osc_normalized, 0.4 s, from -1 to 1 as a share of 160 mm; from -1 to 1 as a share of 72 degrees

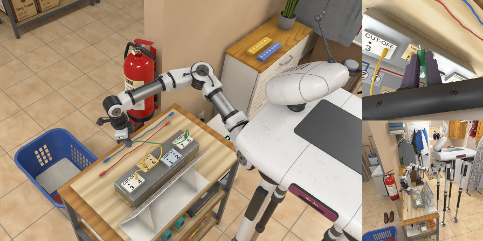R 688 215 996, -16 -14 -98, 72 -69 -2, 12. Base. Camera -28 785 2175, 41 -52 -75, -74 -67 6

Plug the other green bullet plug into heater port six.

[-0.115, -0.206, 0.029, -0.191, 0.319, -0.357, 1.00, 0.000, 0.000, 0.000]
